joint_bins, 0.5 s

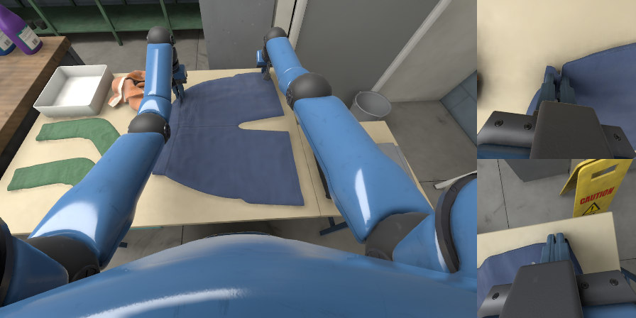R joints -4 72 16 -2 -58 4, 862 -170 820, 51 0 -86, 0 -100 0, 2. L joints -1 59 48 0 -105 2, 730 203 815, 3 0 -100, 1 -100 0, 11. Torso joints 469. Base. Camera 92 -4 1377, 48 -3 -88, -6 -100 0

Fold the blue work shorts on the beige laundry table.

128 113 169 129 102 127 0 128 124 145 127 118 128 16 128 128 128 128
